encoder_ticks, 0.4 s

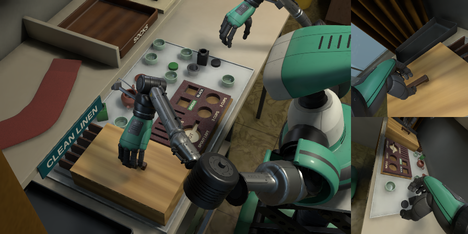R joints 28 72 31 121 109 -99 -20, 411 -323 958, 1 -1 -100, 57 82 0, 62, tips 15 9 124, 21 85 126, 4 85 125, -12 86 122, -28 88 109. L joints 150 41 -120 98 91 -111 130, 555 271 935, 1 1 -100, -8 -100 -1, 27, tips 15 -26 125, 21 -68 125, 4 -68 125, -12 -69 122, -28 -71 109. Torso joints 102. Base. Camera 202 840 1866, 24 -61 -76, -93 -36 0
2367,2865,2403,3423,3292,922,1824,62,15,9,124,21,85,126,4,85,125,-12,86,122,-28,88,109,3751,2516,687,3167,3081,787,3523,27,15,-26,125,21,-68,125,4,-68,125,-12,-69,122,-28,-71,109,102,0,0,2048

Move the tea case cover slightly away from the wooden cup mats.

2368,2864,2403,3424,3292,921,1824,62,15,9,124,21,85,126,4,85,125,-12,86,122,-28,88,110,3725,2517,682,3181,3065,809,3541,27,15,-26,125,21,-67,126,4,-68,125,-12,-69,122,-28,-70,109,102,0,0,2048
